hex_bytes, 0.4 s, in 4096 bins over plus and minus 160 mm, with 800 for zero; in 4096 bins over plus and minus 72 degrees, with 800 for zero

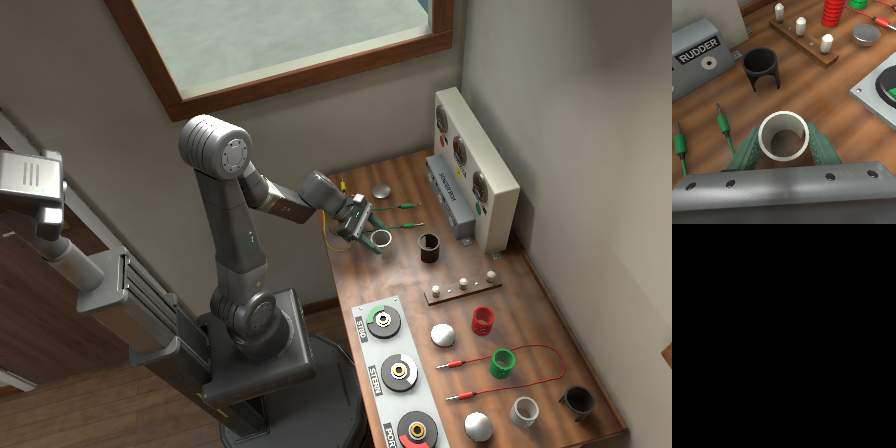R -37 1013 707, 64 72 -28, -40 0 -92, 54. Camera 1940, -12 79 60, 99 16 0

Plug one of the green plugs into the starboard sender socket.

7F9910855800800800894
